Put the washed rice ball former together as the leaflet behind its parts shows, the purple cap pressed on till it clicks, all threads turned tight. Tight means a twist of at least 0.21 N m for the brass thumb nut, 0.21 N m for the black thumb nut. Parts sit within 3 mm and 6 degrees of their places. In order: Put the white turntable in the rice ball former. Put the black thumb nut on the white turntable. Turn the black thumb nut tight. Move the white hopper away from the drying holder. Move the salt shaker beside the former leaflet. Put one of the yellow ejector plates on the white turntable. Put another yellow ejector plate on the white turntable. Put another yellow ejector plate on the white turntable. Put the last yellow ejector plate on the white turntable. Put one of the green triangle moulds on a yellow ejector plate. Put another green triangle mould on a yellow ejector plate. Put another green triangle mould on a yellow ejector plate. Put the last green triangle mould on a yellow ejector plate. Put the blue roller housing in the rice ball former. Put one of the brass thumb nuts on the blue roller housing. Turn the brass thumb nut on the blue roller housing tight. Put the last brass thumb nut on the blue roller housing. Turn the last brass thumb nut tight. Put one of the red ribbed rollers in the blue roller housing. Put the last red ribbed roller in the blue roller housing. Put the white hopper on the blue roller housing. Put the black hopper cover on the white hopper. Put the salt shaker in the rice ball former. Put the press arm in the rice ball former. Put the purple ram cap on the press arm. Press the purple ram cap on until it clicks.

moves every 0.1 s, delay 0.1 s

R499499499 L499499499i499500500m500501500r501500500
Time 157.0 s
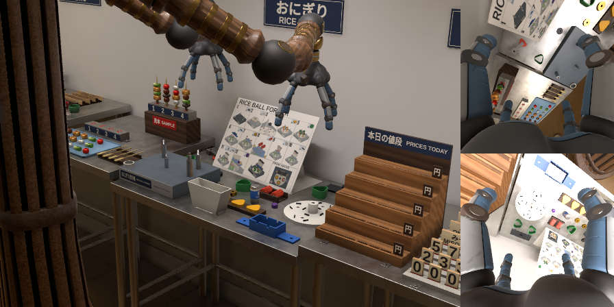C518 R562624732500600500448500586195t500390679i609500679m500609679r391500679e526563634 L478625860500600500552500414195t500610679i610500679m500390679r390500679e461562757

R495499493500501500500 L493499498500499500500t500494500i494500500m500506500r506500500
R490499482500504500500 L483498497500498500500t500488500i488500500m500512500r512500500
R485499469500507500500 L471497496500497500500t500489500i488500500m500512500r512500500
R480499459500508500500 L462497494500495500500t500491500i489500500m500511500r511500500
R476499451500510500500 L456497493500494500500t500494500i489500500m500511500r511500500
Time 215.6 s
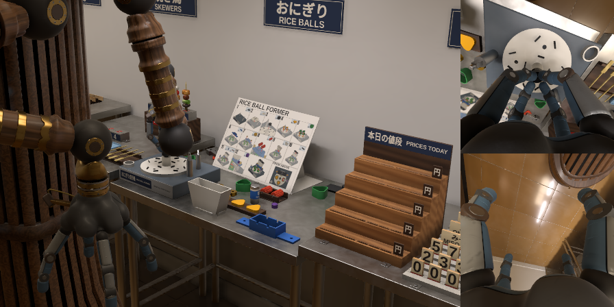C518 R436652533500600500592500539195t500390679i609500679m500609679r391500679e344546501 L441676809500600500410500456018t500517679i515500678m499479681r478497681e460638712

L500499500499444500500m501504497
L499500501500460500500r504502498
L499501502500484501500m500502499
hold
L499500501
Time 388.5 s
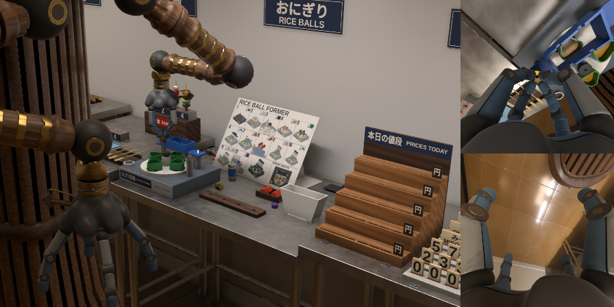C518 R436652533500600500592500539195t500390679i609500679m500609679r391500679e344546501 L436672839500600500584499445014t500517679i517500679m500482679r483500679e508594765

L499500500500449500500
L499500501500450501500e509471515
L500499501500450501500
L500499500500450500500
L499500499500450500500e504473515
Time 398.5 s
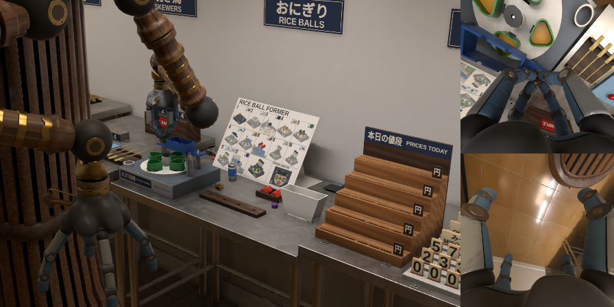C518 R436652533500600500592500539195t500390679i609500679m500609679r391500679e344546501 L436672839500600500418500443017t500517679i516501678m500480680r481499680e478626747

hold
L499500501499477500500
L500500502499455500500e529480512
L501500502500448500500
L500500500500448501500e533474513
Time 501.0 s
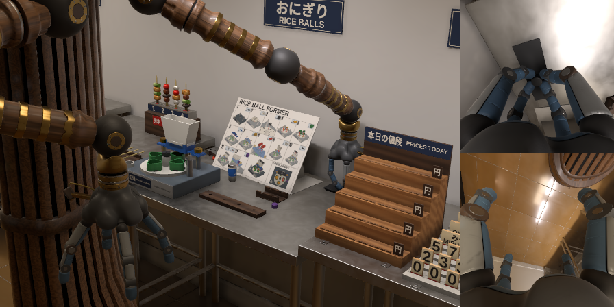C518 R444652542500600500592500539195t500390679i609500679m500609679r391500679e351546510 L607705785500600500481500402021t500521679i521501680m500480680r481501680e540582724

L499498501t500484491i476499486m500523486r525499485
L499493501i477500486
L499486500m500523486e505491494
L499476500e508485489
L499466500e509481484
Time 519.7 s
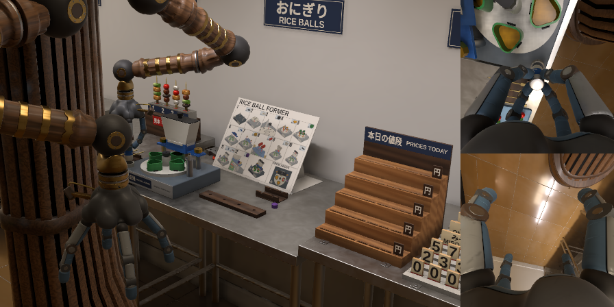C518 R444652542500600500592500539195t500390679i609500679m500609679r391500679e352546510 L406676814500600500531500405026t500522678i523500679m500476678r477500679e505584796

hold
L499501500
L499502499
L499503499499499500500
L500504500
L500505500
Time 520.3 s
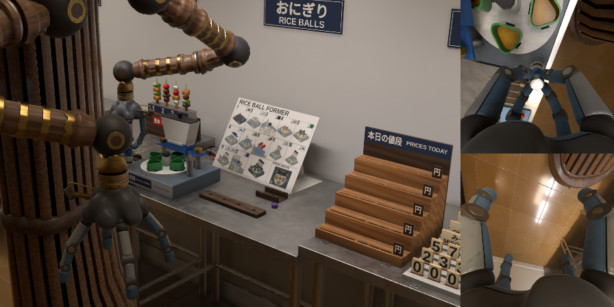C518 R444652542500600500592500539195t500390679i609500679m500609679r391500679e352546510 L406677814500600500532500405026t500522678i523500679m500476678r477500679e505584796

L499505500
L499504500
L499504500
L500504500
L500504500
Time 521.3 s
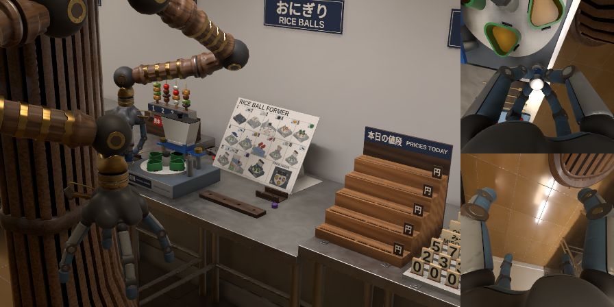C518 R444652542500600500592500539195t500390679i609500679m500609679r391500679e352546510 L406682814500600499532499405026t500522678i523500679m500476678r477500679e504587795

hold
hold
L499500501
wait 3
Lt500490495i484501492m499514493r517502491
L500501500t500496498i493500497m500507497r508501497
L500502500t500501500i501500500m500499500r499500500
Lt500501500
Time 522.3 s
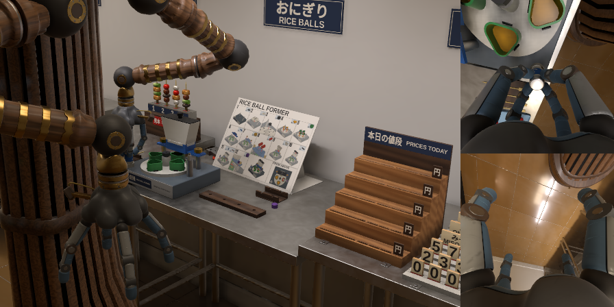C518 R444652542500600500592500539195t500390679i609500679m500609679r391500679e352546510 L406682814500600499532500405027t500522678i523500679m500476678r477500679e504587795

Lt500501500i502500500m500498500r498500500
Lt500502500i502500500m500498500r498500500
Lt500504500i504500500m500496500r496500500
Lt500509500i508500500m500491500r492500500
Lm500493500
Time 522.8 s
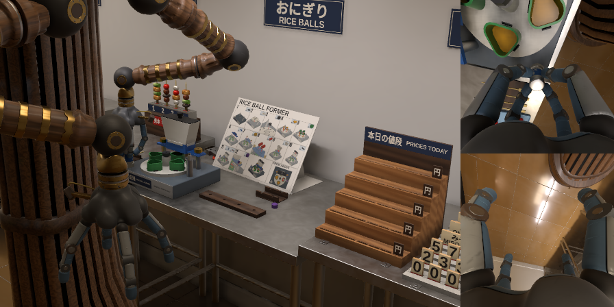C518 R444652542500600500592500539195t500390679i609500679m500609679r391500679e352546510 L406683814500600499532499405034t500526679i527500679m500472678r473500679e504587794

Lm500497501
hold
hold
L499494500i499500499m500501499r502500499
L499487500t500497499i494500498m500505498r507500498
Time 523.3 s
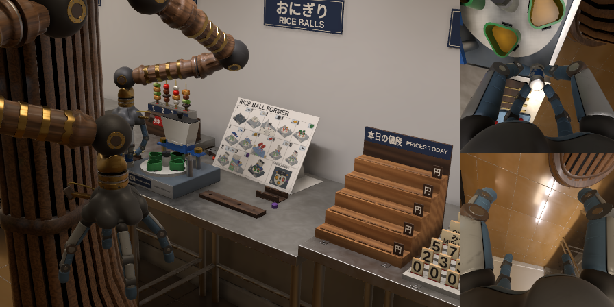C518 R444652542500600500592500539195t500390679i609500679m500609679r391500679e352546510 L406683814500600499532499405046t500533679i533500679m500467679r467500679e504587794

L500477502500502500500t500499500i499500500m500501500r501500500
L502469505500505500500t500498499i497500499m500504499r504500499e505488504
L505464515499513499500t500501501i502500501m500499501r498500501e506488504
L509463525498522499500e506493500
L512469532497528500500e506497497
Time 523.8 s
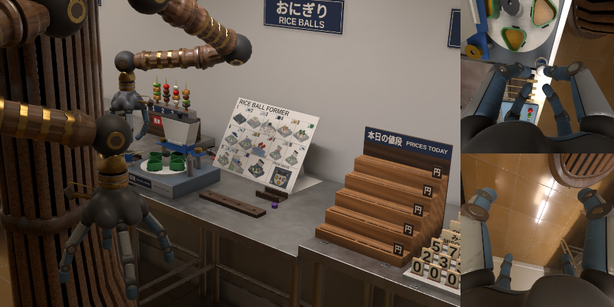C518 R444652542500600500592500539195t500390679i609500679m500609679r391500679e352546510 L407667819500600499517499402042t500531678i530500678m500470678r470500678e507583796

L514477537497530500500e504501496
L514484539498530500500r499500500e501504496
L515488539498530500500e500504497
L516490540498530500500e499504498
L516492540499530501500e499503499
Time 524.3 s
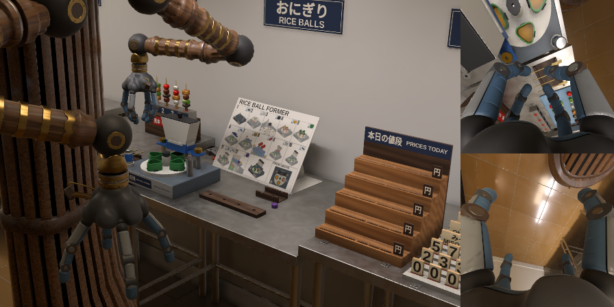C518 R444652542500600500592500539195t500390679i609500679m500609679r391500679e352546510 L416656839498600494461494408043t500532679i531500679m500469679r469500679e508583794

L518495539499530501500e500503498
L521497538499530501500e499504497
L524498536500530501500e500505496
L526500535500530501500e502505495
L529502533500530502500e502506493
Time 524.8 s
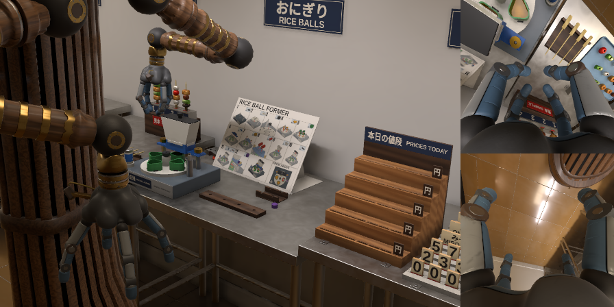C518 R444652542500600500592500539195t500390679i609500679m500609679r391500679e352546510 L428654861492599494417490446043t500532679i531500679m500469679r468500679e508585793

L530504530500529502500e503506492
L532507527501529501500e503507491
L533508525501530501500e503509489
L535509522501530502500e504509487
L535511519501530502500e504510487
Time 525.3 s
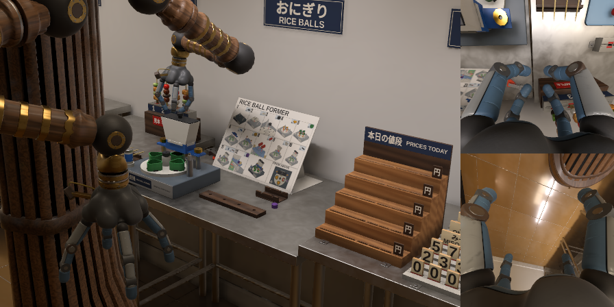C518 R444652542500600500592500539195t500390679i609500679m500609679r391500679e352546510 L446657877486599499401486501043t500532679i531500679m500469679r468500679e509589789

L536513517501530501500e503511486
L536516516502529501500e502512486
L535518516502529501500e500513487
L534522515502530501500e497514488
L533529514502530501500e494515489
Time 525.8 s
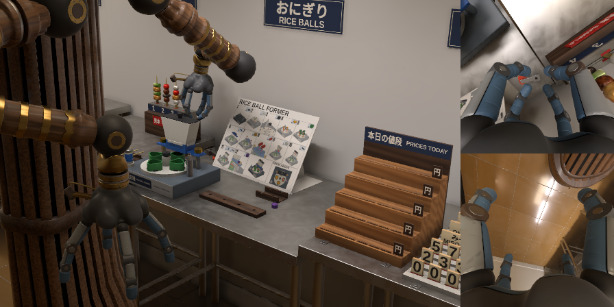C518 R444652542500600500592500539195t500390679i609500679m500609679r391500679e352546510 L466666886485598509419482555043t500532679i531500679m500469679r468500679e509595782

L530536513503529500500e491516490
L524541511503526500500e488517492
L518545508502522500500e486516495
L510542505502514499500e486514498
L504535503502507499500e488510499
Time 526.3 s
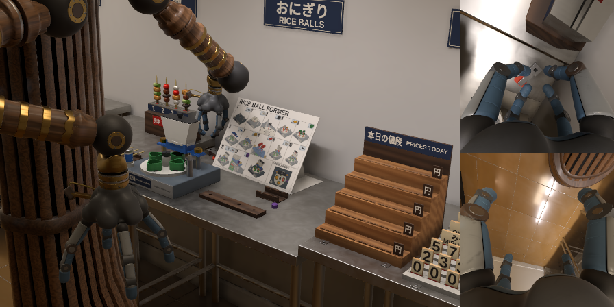C518 R444652542500600500592500539195t500390679i609500679m500609679r391500679e352546510 L481688893489598518455479587043t500532679i531500679m500469679r468500679e504603779

L500527501e491507500
L499519500e494505501
L499511500501500499500
L499505500
L498501500
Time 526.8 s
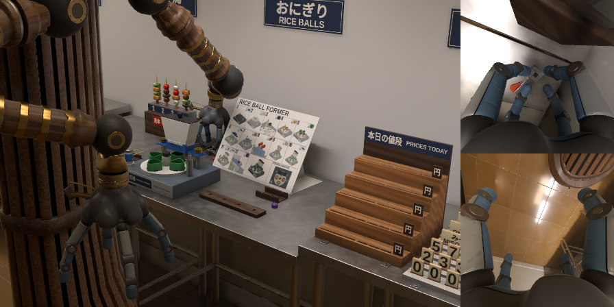C518 R444652542500600500592500539195t500390679i609500679m500609679r391500679e352546510 L482700893490598519458478588043t500532679i531500679m500469679r468500679e499606779

hold
hold
hold
Lt500503500i501500500m500507500
Lm500514493
Lt500502500m500514493
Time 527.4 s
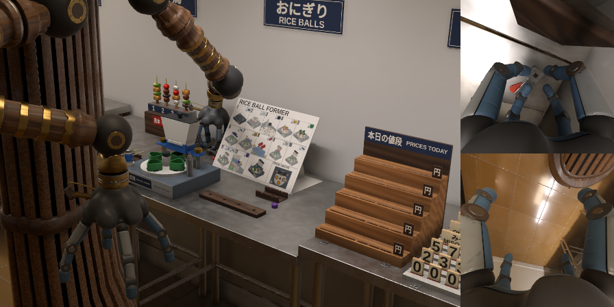C518 R444652542500600500592500539195t500390679i609500679m500609679r391500679e352546510 L482700893491598520458478588042t500534679i532500679m500472679r468500679e499606779

Lm500514493
Lm500513492
Lm500513492
Lm500513491
Lm500512490
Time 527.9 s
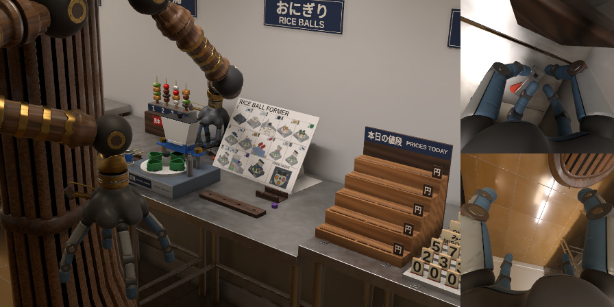C518 R444652542500600500592500539195t500390679i609500679m500609679r391500679e352546510 L482700893491598520458478588021t500535679i532500679m500493666r468500679e499606779

Lm500512490
Lm500511490
Lm500510489
Lm500510489
L499500500m500509488
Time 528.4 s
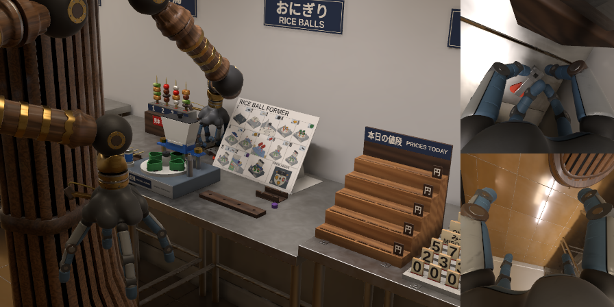C518 R444652542500600500592500539195t500390679i609500679m500609679r391500679e352546510 L482700893491598520458478588005t500535679i532500679m500510651r468500679e499606779

L498506500500499500500m500509488
L497512500m500508488
L497514499500499499500m500508488
L499512499m500506489
L499509500m500503491
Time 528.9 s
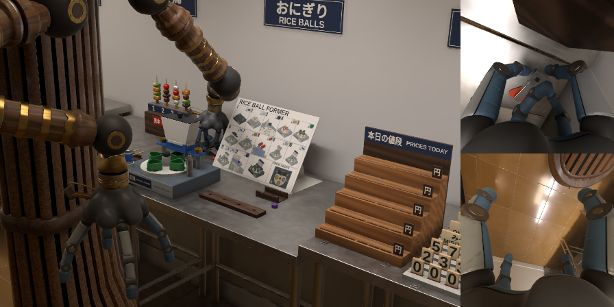C518 R444652542500600500592500539195t500390679i609500679m500609679r391500679e352546510 L481705893491598519457479588000t500535679i532500679m500523634r468500679e497607780

L499507500m500501494
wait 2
Lr499500500
hold
Li493500500r507500500
Li491500499r509500499
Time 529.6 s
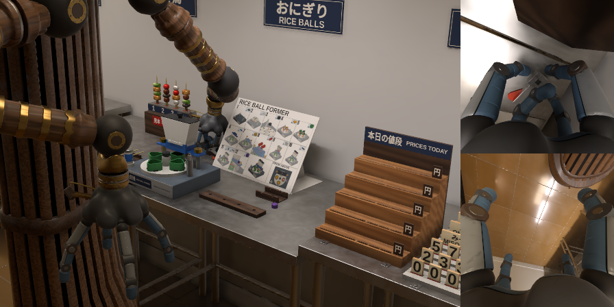C518 R444652542500600500592500539195t500390679i609500679m500609679r391500679e352546510 L481708893491598519457479588000t500535679i532500679m500525626r468500679e495608781

Li486500493r514500493
Li486500493r514500493
Li486500493r514500493
Li486500492r514500492
hold
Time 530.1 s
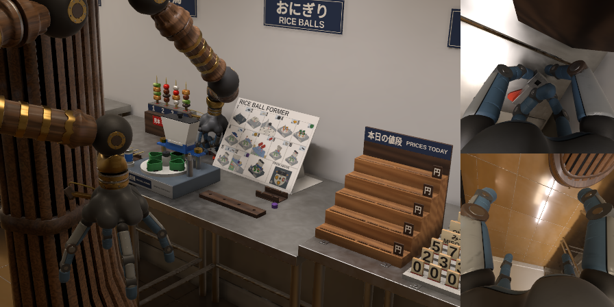C518 R444652542500600500592500539195t500390679i609500679m500609679r391500679e352546510 L481708893491598519457479588000t500535679i523500676m500525626r477500676e495608781

hold
hold
hold
hold
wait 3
L498487498
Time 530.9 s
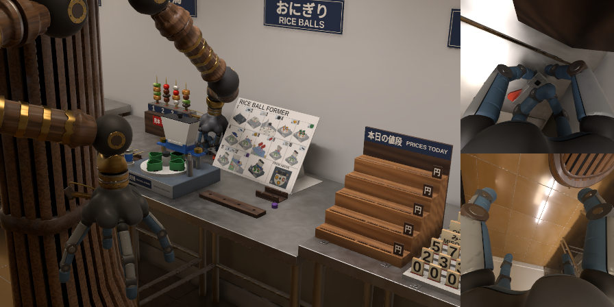C518 R444652542500600500592500539195t500390679i609500679m500609679r391500679e352546510 L481708893491598519457479588000t500535679i523500676m500525626r477500676e495608781

L497473497e513497492
L496460494e517495489
L493450490e512501485
L491444484e498515478
L489444478499499501500e487525476
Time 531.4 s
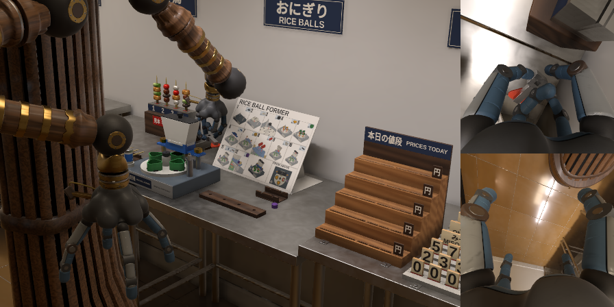C518 R444652542499600500592501539195t500390679i609500679m500609679r391500679e352546510 L479688890491598520457478587000t500535679i523500676m500525626r477500676e501607775

L490450473499493500500e493518478
L491458472499486499500e505506483
L492466475499479500500e513496489
L493473478498472500500e516491494
L494476479498469500500e523484498
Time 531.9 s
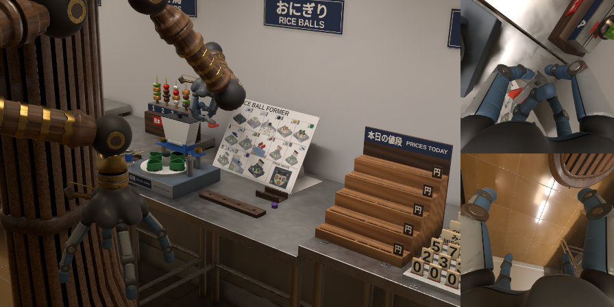C518 R444652542500600500592500538195t500390679i609500679m500609679r391500679e352546510 L474664876486597518436477574000t500535679i523500676m500525626r477500676e501615763

L494477478499469500500e526481498
L495477477499469500500e522483497
L495478475499468501500e518485497
L496480474498468501500e517486497
L498482473498469500500e517486497
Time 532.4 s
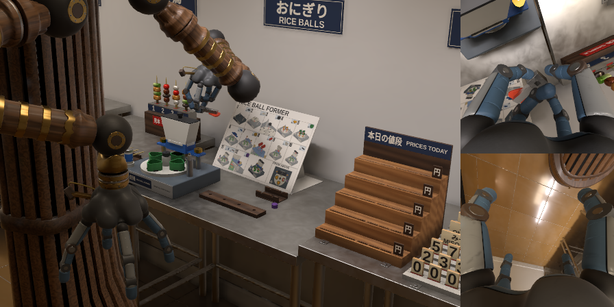C518 R444652542500600500592500539195t500390679i609500679m500609679r391500679e352546510 L472652862479598507406478525000t500535679i523500676m500525626r477500676e512607760

L499483473499469500500e524478496
L499484472499468500500e531468495
L501486471499468500500e534460496
L501487470499469501500e528466494
L502488469499469501500e523470494
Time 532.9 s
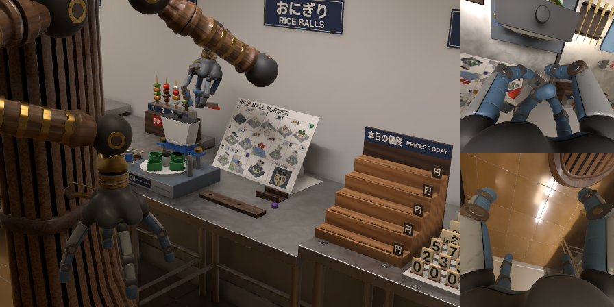C518 R444652542500600500592500539195t500390679i609500679m500609679r391500679e352546510 L472643846480598495408480467000t500535679i523500676m500525626r477500676e526593757

L502490469499469500500e520472494
L502491469499469500500e522464495
L503492469498469500500e520465495
L505493469498469500500e514476493
L504494469499469501500e511484489
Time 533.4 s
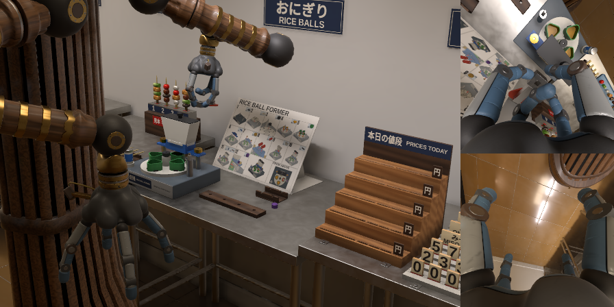C518 R444652542500600500592500539195t500390679i609500679m500609679r391500679e352546510 L474639828487598484442479422000t500535679i523500676m500525626r477500676e538576753

L504495468499469501500e510485488
L504495468499469500500e510484488
L503495468499469500500e509484488
L502496468499469500500e509484488
L500497468500469500500e508484487
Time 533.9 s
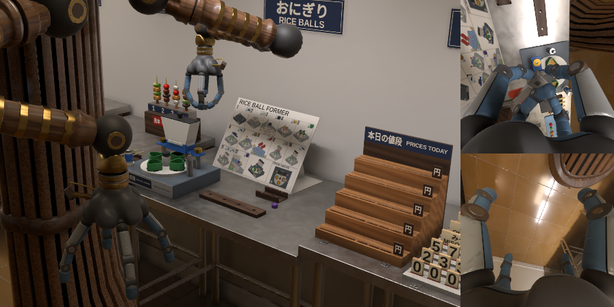C518 R444652542500600500592500539195t500390679i609500679m500609679r391500679e352546510 L477636810498598479497479402000t500535679i523500676m500525626r477500676e544567746

L499497468500470500500e508484486
L497498468499470499500e508484489
L494500468499470499500e506486492
L488502471499470500500e504488498
L481507475499471500500e501494507
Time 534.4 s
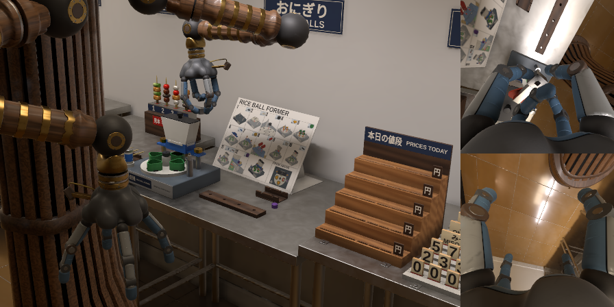C518 R444652542500600500592500539195t500390679i609500679m500609679r391500679e352546510 L476635792511598482552479417000t500535679i523500676m500525626r477500676e548558740

L472519482499479500500e494510518
L467533490499488500500e488524524
L477544499e487528517
L491549506e490525505
L500545508e493519499
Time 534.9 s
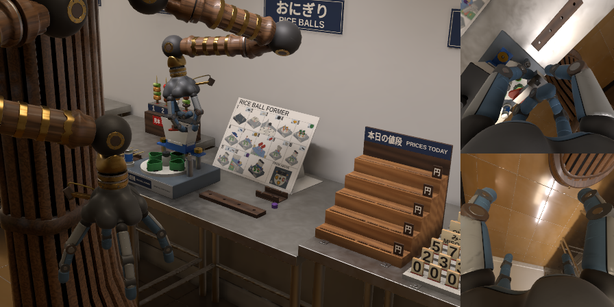C518 R444652542500600500592500538195t500390679i609500679m500609679r391500679e352546510 L464652785516597485573478435000t500535679i523500676m500525626r477500676e544566749

L503536508501500501500e494521490
L503526506e494519488
L501518504
L500509503
hold
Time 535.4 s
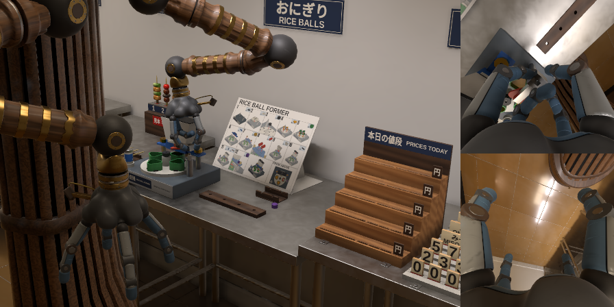C518 R444652542500600500592500539195t500390679i609500679m500609679r391500679e352546510 L465669788515598485573479435000t500535679i523500676m500525626r477500676e540576747

hold
hold
hold
L499500500
hold
L499501501
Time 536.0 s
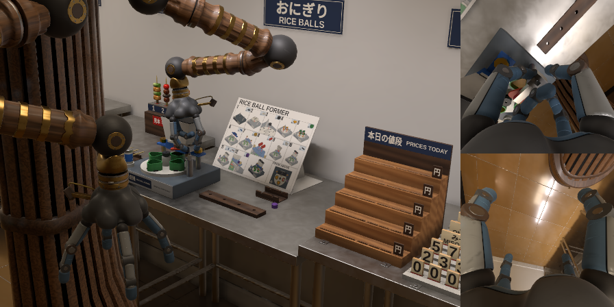C518 R444652542500600500592500539195t500390679i609500679m500609679r391500679e352546510 L465669788515598485573479435000t500535679i523500676m500525626r477500676e540576747

hold
hold
hold
L499500501501500501500
L500500501503501503500
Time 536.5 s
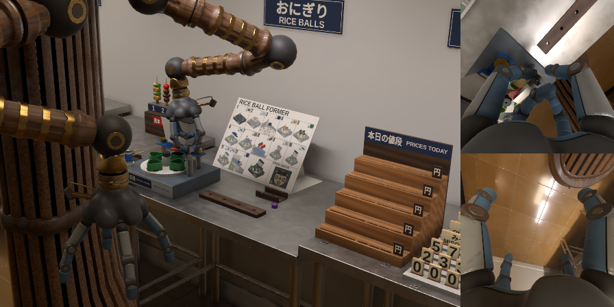C518 R444652542500600500592500539195t500390679i609500679m500609679r391500679e352546510 L465669789515598485573479435000t500535679i523500676m500525626r477500676e540576747

L500501500504501505500
L501501499505501505500
L500502500504500504500
L499503500502500502500
L499504501
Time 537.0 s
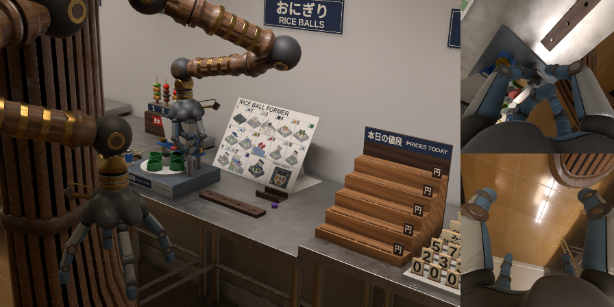C518 R444652542500600500592500539195t500390679i609500679m500609679r391500679e352546510 L465670789507599492574489433000t500535679i523500676m500525626r477500676e542575738

L499505502
L499505501
L500505500
L500505500
L499505501
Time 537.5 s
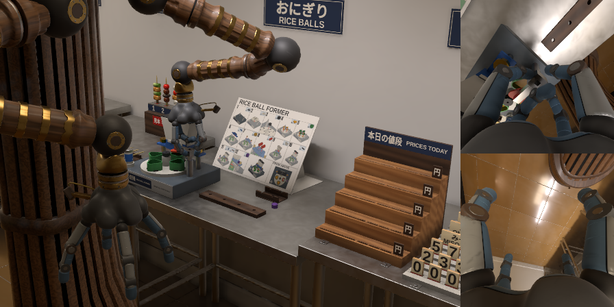C518 R444652542500600500592500539195t500390679i609500679m500609679r391500679e352546510 L465673789507599493573489433000t500535679i523500676m500525626r477500676e542576737

L499504501
L499504501
L499505501
L499505501
L500504500
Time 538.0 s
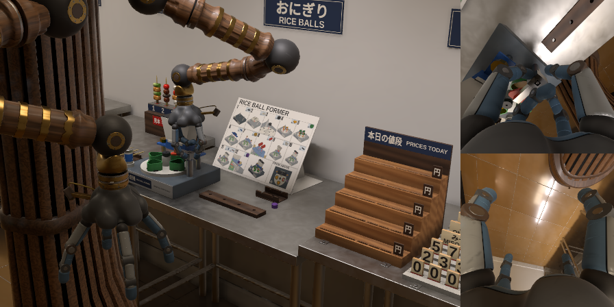C518 R444652542500600500592500539195t500390679i609500679m500609679r391500679e352546510 L465676789507599492573489433000t500535679i523500676m500525626r477500676e541578737

L500504500
L499504501
L499503501
hold
hold
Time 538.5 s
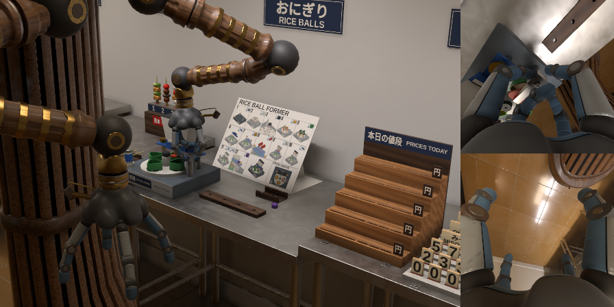C518 R444652542500600500592500539195t500390679i609500679m500609679r391500679e352546510 L465678789507599493573490433000t500535679i523500676m500525626r477500676e541579737

Li507500500r493500500
hold
Li507500499r493500499
Li507500499r492500500
Li506500502r495500502
